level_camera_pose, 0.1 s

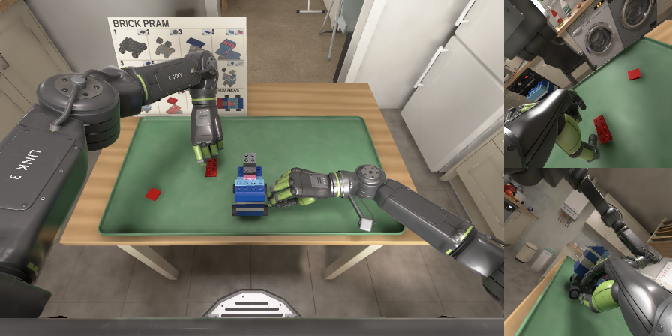R 61 544 272, -70 72 -1, -72 -70 -2, 12, tips 15 33 125, 24 60 125, 6 61 126, -10 40 66, -21 39 59. L -129 517 407, 1 100 -1, -7 1 100, 34, tips 15 -13 111, 16 -81 112, 6 -43 75, -10 -40 67, -22 -39 59. Base. Head 0 55. Camera 594, 0 82 57, 100 0 0
R515636318430572499428430498012t500500500i500500500m500500500r500500500l500500500 L468629352501600499493501600034t500500500i500500500m500500500r500500500l500500500 B500500500 E500500

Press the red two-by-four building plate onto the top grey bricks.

R515636318431572499428431498012t500500499m500500499 L468633352500600500498500600035 E501500
